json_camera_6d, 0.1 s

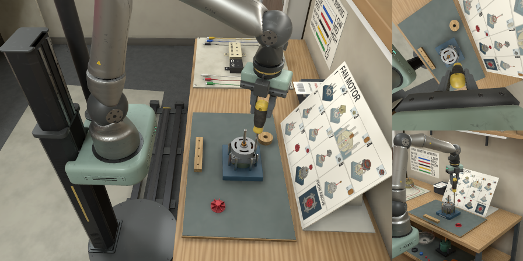R 168 -52 832, 3 71 71, 91 28 -32, 31. Base. Camera 802, -2 -72 -69
{"arm": {"position": [0.168, -0.052, 0.832], "rotation": [0.423, -0.650, 0.631, 0.905, 0.277, -0.322], "gripper": 0.031}, "base": [0.000, 0.000, 0.000]}

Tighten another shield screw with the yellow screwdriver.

{"arm": {"position": [0.169, -0.050, 0.833], "rotation": [0.794, -0.447, 0.413, 0.607, 0.537, -0.586], "gripper": 0.022}, "base": [0.000, 0.000, 0.000]}
